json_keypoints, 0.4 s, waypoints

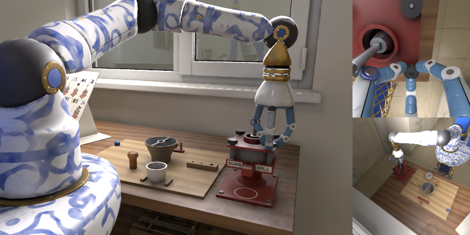R 459 -315 135, 0 0 -100, -48 -88 0, 18, tips 0 -17 145, 15 8 145, -16 9 145. Camera -244 -387 352, 89 41 -23, 42 -91 0
{"arm": {"points": [459.5, -315.5, 255.0, 468.7, -298.2, 135.1, 450.1, -331.7, 135.0], "thumb": [0.0, -16.5, 145.5], "index": [15.3, 8.1, 145.4], "middle": [-15.5, 8.5, 145.3]}}

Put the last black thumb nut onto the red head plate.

{"arm": {"points": [459.2, -315.4, 255.8, 471.4, -313.7, 135.8, 447.7, -316.2, 135.7], "thumb": [0.0, -0.2, 136.7], "index": [-4.5, -1.8, 133.1], "middle": [3.0, -3.7, 133.4]}}
